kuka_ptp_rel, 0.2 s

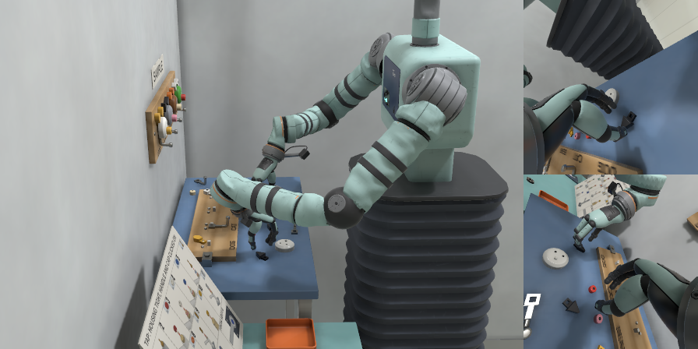R joints 31 36 -50 114 55 -76 43, 394 -58 935, 0 0 -100, 71 71 0, 31, tips 13 18 104, 20 61 105, 5 61 105. L joints 37 19 -32 72 115 -125 -66, 401 98 883, 7 -8 -99, 82 57 1, 35, tips 13 -16 104, 20 -63 105, 5 -64 105. Torso joints 371. Base. Camera 410 1533 1639, -1 -93 -37, -100 1 -1

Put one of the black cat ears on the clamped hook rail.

R: GRIP(30.3)
L: PTP_REL {A1 -0.38, A2 -1.79, A3 0.43, A4 -3.41, A5 -3.53, A6 1.94, A7 -3.48}
L: GRIP(13.8)
L: SET_thumb({thumb_x 0.0, thumb_y -8.7, thumb_z 0.0})
L: SET_index({index_x 0.0, index_y 9.1, index_z 0.0})
L: SET_middle({middle_x 0.0, middle_y 9.1, middle_z 0.0})
